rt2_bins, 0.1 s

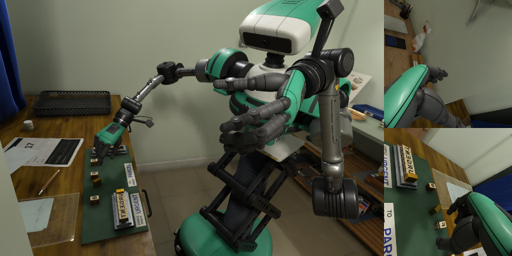R 560 -269 837, 22 -8 -97, 86 49 15, 33, tips 15 14 124, 15 80 126, 7 44 74, -10 40 66, -22 40 59. L 569 236 1246, 72 -64 -26, -59 -77 25, 96, tips 15 12 123, 21 -106 124, 4 -106 125, -13 -107 122, -28 -104 102. Base. Camera 825 443 1364, -62 -65 -45, -76 64 12

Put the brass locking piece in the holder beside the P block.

0 136 138 127 121 122 113 168 128 128 128 128 128 128 128 128 128 128 128 128 128 128 128 128 128 128 128 128 128 0 128 128 128 128 128 128 128 128 128 128 128 128 128 128 128 128 128 128
